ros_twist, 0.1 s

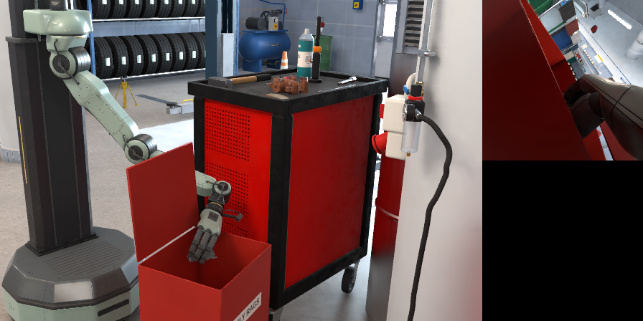R 665 131 448, -2 -53 -85, 73 -59 34, 45, tips 17 24 148, 27 88 150, 5 87 150, -16 82 145. Camera 1932 -910 1322, -68 66 -31, 69 72 2

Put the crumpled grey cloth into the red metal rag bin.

twist: {linear: {x: 0.000, y: 0.002, z: -0.008}, angular: {x: 0.00, y: 0.00, z: 0.00}}
gripper: {position: 0.029}
thumb: {thumb_x: 0.000, thumb_y: 0.000, thumb_z: 0.000}
index: {index_x: 0.000, index_y: 0.000, index_z: 0.000}
middle: {middle_x: 0.000, middle_y: 0.000, middle_z: 0.000}
ring: {ring_x: 0.000, ring_y: 0.000, ring_z: 0.000}
